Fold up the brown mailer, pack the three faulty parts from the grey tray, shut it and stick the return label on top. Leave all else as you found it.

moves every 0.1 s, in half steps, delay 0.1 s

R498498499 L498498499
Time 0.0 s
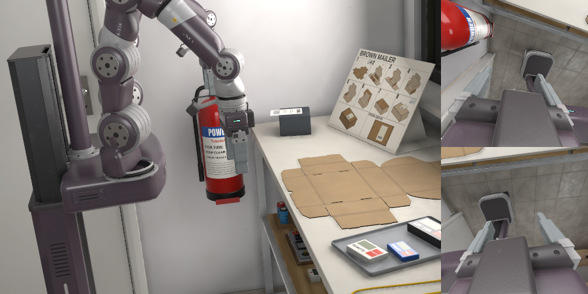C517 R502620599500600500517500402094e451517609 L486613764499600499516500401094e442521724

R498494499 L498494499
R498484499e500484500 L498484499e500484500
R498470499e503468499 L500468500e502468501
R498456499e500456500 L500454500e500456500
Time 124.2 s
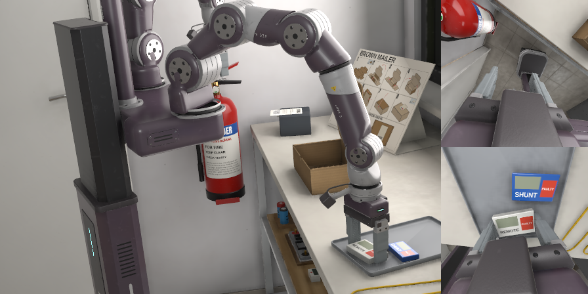C517 R567666566500600500543500410079e542545581 L494599764500600500542500409070e460493727

hold
R497498501500500500493
R497486501500500500504
R497468501
R497428501
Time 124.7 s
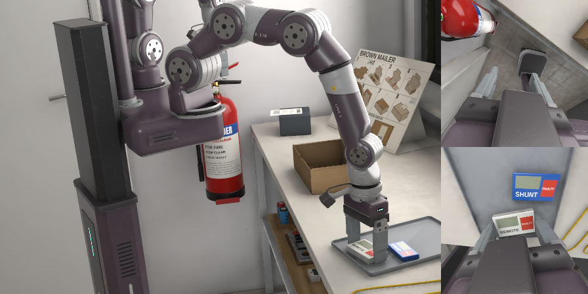C517 R567665566500600500543500410079e542544581 L494599764500600500542500409070e460493727

R497394505500498500500
R497386528500490500500
R497400556500478500500
R497430588502464501500
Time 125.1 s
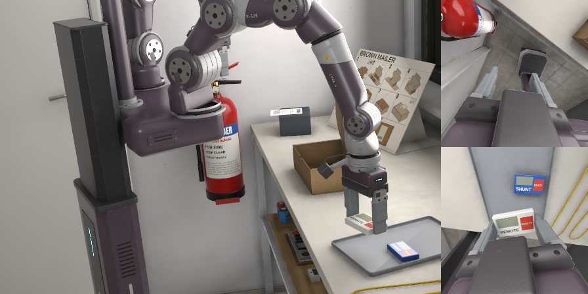C517 R567647568500600500546499411079e537529586 L494599764500600500542500409070e461493727

R499460611502454501500
R500482623502450501500
R499492624502448501500e516480572 Le500502500
R497498623502448501500
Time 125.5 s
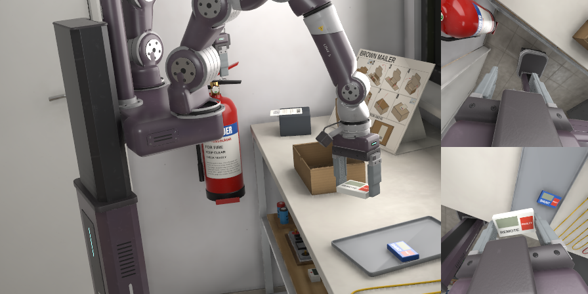C517 R567637589500600499570499429079e536518600 L494599765500600500542500409070e460493727

R498498626502448501500
R498496626502448501500
R496496625503448499500
R494498626503448499500
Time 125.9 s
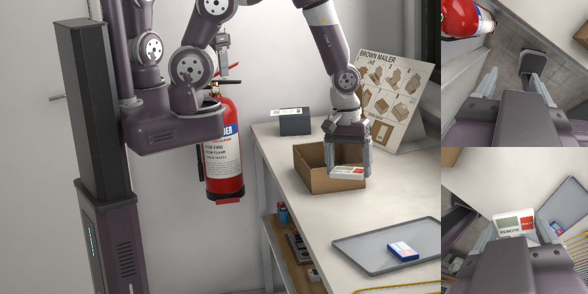C517 R567637615500600499591500459079e538516616 L494599765500600500542500409070e460493727

R494498626502448501500
R494498624502448501500
R494500624503450499500
R492502625504468500500
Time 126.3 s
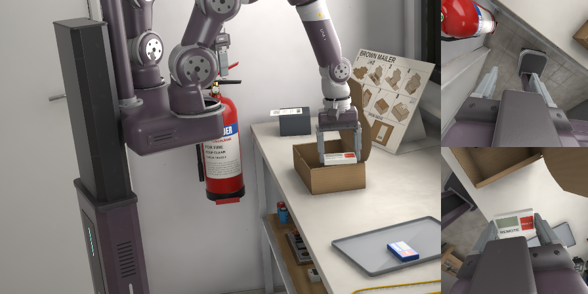C517 R566637641500600499600500495079e537516633 L494599765500600500542500409070e460493727

R493508622
R502532604502498501500
R510552579
R509540545
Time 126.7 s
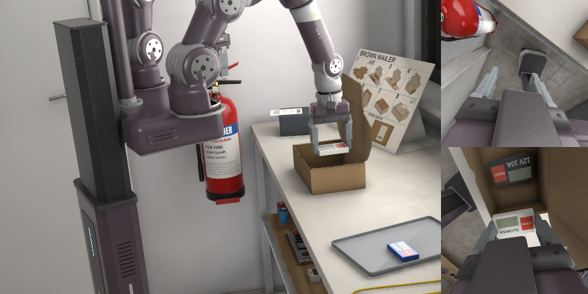C517 R565640665500600499600500509079e536521649 L494599765500600500542500409070e460493727

hold
R499500502
hold
R498504499
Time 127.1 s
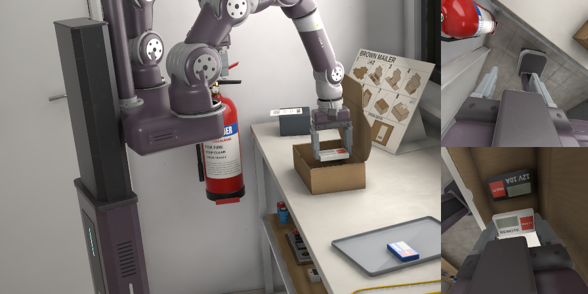C517 R566645671500600500600500509079e538526653 L494599765500600500542500409070e460493727

R500528500
R501554498
R499570497
R499570497
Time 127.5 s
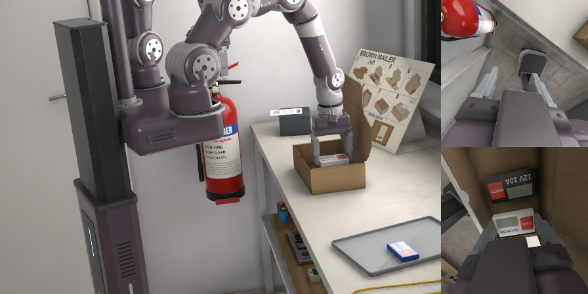C517 R566651671499600499600501509079e540532654 L494599765500600500542500409070e460493727

R498558499
R496540498
R496522498
R498512499
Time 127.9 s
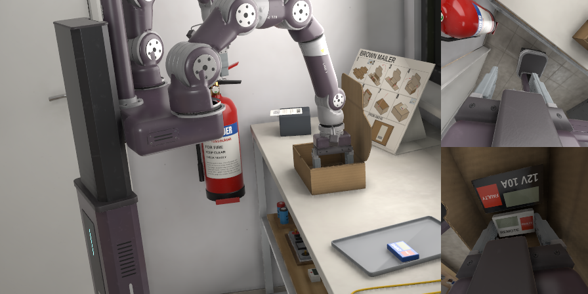C517 R566664671500600500600500509079e543542656 L494599765500600500542500409070e460493727

R501506498
R499504497500500500510
R498502499500500500508
R498496499
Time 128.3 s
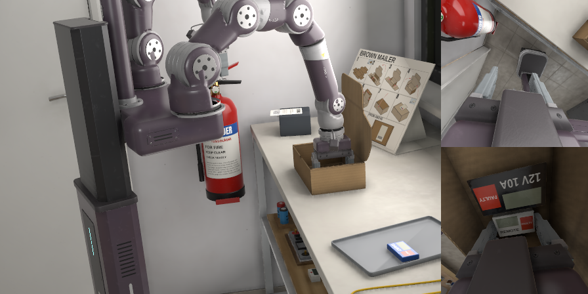C517 R566666671500600500600500509089e543544656 L494599765500600500542500409070e460493727

R498470499
R499438497
R495404497
R490388488
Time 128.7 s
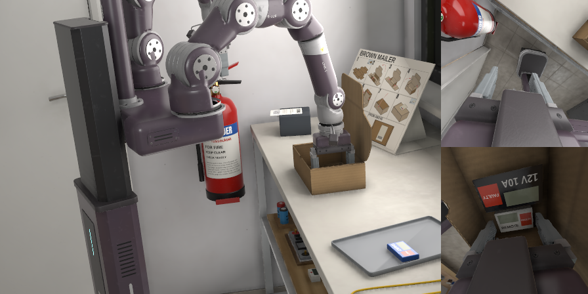C517 R567660671500600500600500509087e542539655 L494599765500600500542500409070e460493727

R493396456
R494420417
R499452388
R502478374499498502494
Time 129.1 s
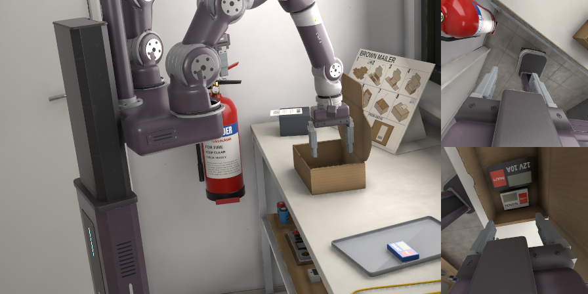C517 R565640662500600500600500509087e536521646 L494599765500600500542500409070e460493727

R505492368
R509496368498496499492
R514498368498494499500
R518498368498494499494
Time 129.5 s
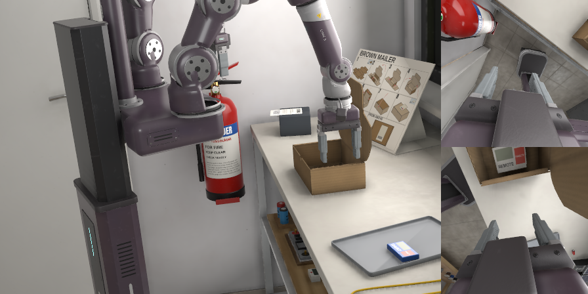C517 R567637636500600501599500511075e537516630 L494599765500600500542500409070e460493727

R524498369497496501500
R528498371497496501493
R530500372498496499500
R532500373498494499500
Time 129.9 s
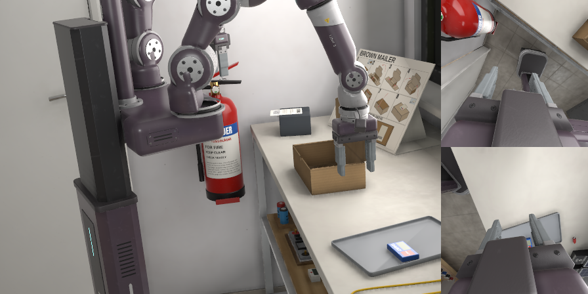C517 R572636610500600501599500515062e539517612 L494599765500600500542500409070e460493727

R532500373
R532500373496496500500
R531506375496494498500
R530518381498494499500
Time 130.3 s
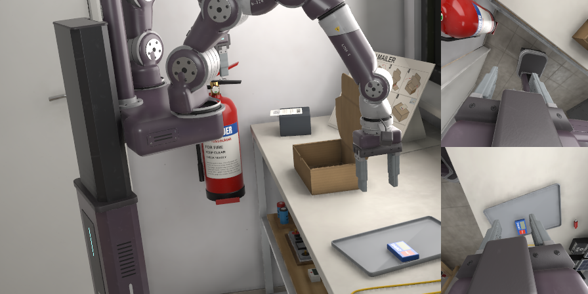C517 R580637584500600501598500518062e541523597 L494599765500600500542500409070e460493727

R522552406
R515578438
R506560470
hold
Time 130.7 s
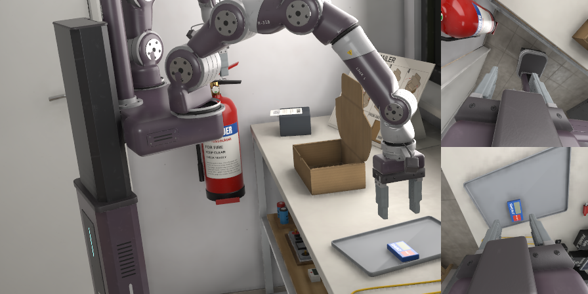C517 R585647565499600501598500521062e544537585 L494599764500600500542500409070e460493727

hold
hold
hold
R498500499
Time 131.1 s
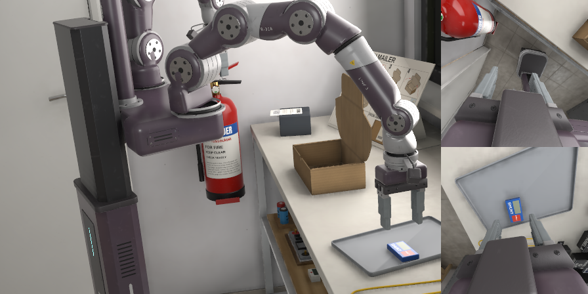C517 R585649564500600500598500521062e545539584 L494599765500600500542500409070e460493727

hold
R498500499
hold
hold
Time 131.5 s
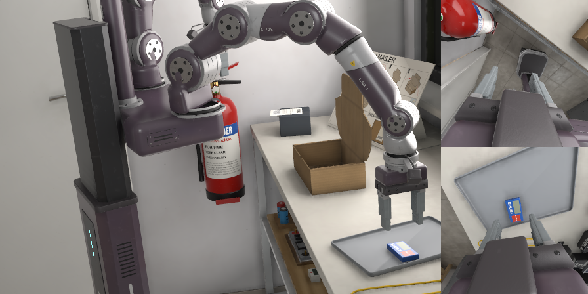C517 R586650563500600500598500521062e545539584 L494599764500600500542500409070e460493727

hold
R497532501
R497566501
R497574501500498500500
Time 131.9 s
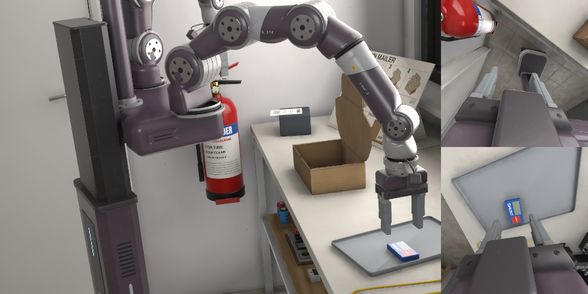C517 R585654564500600500598500521062e546541584 L494599765500600500542500409070e460493727

R499560502
R499538502
R497518501498500499472
R497504501
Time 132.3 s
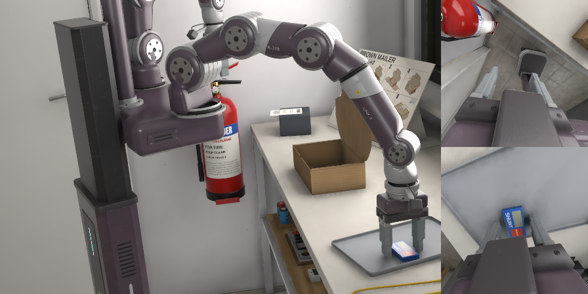C517 R586666564499600500598501522062e548553583 L494599764500600500542500409070e460493727

R497500501
hold
R497496501
R497486501500500500493
R498464499501500498504
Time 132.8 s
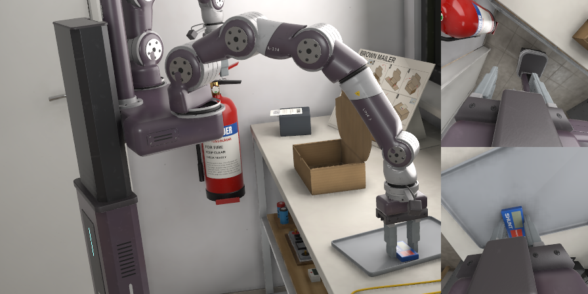C517 R585666564500600500598500522039e548553583 L494599764500600500542500409070e460493727

R497422501
R496388507500502500500
R489382535499506502500
R478400567501512503500
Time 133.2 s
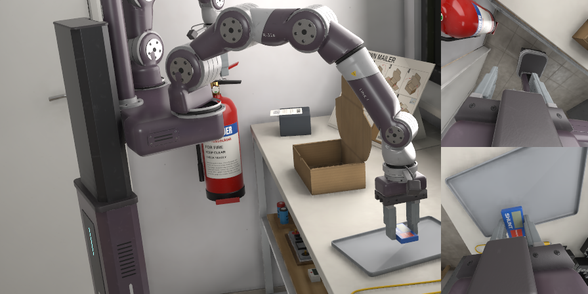C517 R585652564501600500598499521039e545541584 L494599764500600500542500409070e460493727

R469434599502530501500
R466466619502548501500
R463486629502558501500
R461494633502560501500
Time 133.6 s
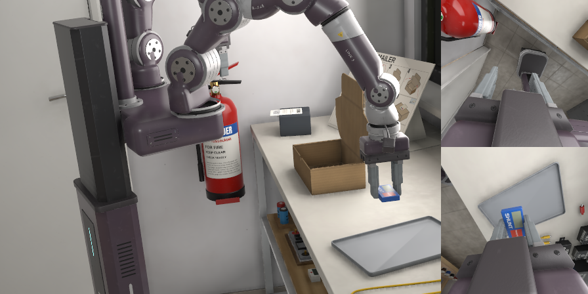C517 R580638582501600499600499501039e541524596 L494599765500600500542500409070e460493727

R460496632504560502500
R460496632504560502500
R464496632502560501500
R468498632502560501500
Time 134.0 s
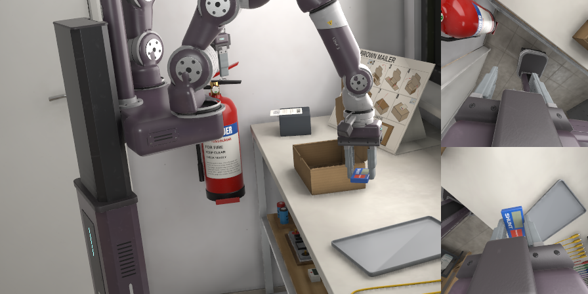C517 R572637609500600499591499459039e539518613 L494599765500600500542500409070e460493727

R472498633503562499500
R477498633504560500500
R482500636504560502500
R487500634504560502500
